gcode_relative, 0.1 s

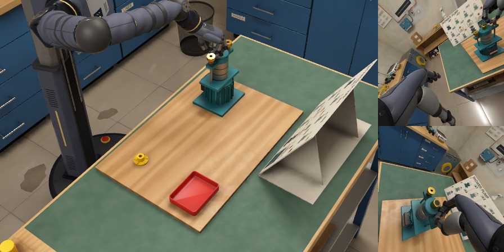R 544 -71 240, -1 0 -100, 89 46 -1, 1, tips 24 44 120, 23 57 123, 7 63 125, -10 42 57, -22 41 52. L 392 329 331, 0 0 -100, -99 17 0, 96, tips 15 12 123, 21 -106 124, 4 -106 125, -13 -107 122, -28 -104 102. Base. Camera 907 -1399 1261, -23 68 -70, 96 29 -3

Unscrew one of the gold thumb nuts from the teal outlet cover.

T1 G91 G1 X0.4 Y0.1 Z0.3 A0.1 B0.0 C4.8 S0.0
T1 M100 (thumb) -0.8 -3.0 1.6
T1 M100 (index) 0.2 1.9 1.4
T1 M100 (middle) -0.5 2.1 1.9
T1 M100 (little) -0.5 1.2 -1.2
